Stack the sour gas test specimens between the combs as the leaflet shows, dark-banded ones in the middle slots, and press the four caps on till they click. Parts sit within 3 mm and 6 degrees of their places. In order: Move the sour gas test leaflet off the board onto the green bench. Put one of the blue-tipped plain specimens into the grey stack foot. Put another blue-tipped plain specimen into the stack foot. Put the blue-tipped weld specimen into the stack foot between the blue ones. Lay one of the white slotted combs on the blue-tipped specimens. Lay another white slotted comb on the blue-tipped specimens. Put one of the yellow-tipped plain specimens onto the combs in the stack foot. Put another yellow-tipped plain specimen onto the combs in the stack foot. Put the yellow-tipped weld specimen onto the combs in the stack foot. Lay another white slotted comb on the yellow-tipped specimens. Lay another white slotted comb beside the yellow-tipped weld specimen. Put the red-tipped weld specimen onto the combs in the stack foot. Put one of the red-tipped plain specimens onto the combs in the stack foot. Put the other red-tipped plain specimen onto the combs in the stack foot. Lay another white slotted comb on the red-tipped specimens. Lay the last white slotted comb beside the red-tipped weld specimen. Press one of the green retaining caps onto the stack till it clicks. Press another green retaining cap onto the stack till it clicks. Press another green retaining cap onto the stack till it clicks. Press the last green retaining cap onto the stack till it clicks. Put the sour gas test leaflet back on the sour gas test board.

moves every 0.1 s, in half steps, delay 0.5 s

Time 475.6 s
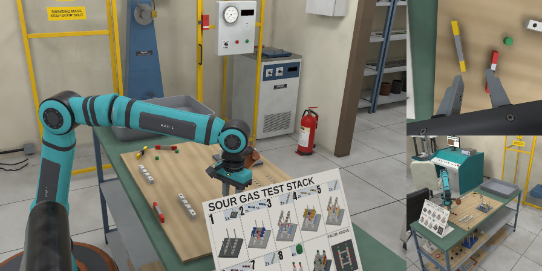C524 R522670497500600501426499568035

hold
hold
hold
hold
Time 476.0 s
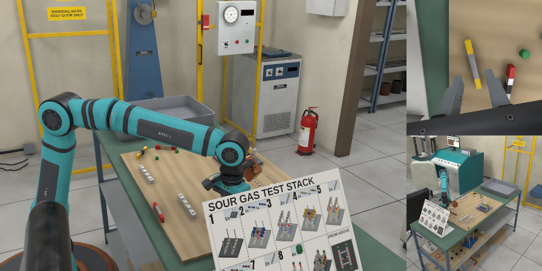C524 R520676489500600500431500573035

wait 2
R501512502
R501528502
R501546502
R499554503
R498548501
R498538501
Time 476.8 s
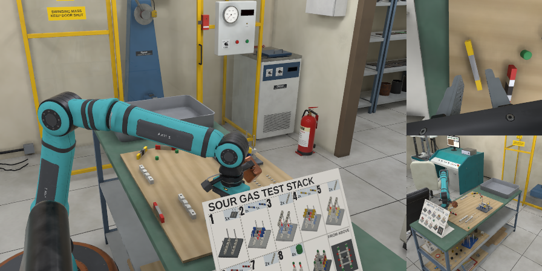C524 R520676489500600500432500573035

R498524501
hold
hold
hold
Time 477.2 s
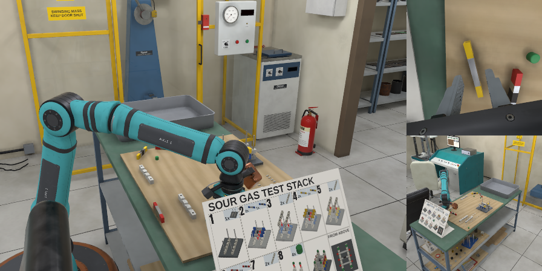C524 R521683490500600500432500573035

R497498499500500500466
hold
hold
hold
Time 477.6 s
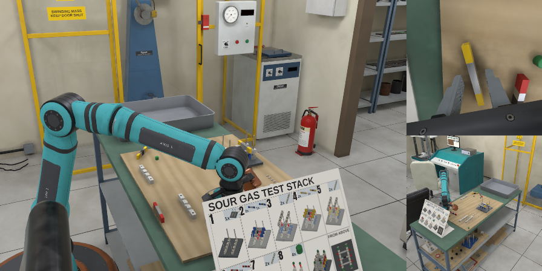C524 R521687490500600500432500573035

R498494501
R498476501
R498452505500498500500
R500432518500494500500
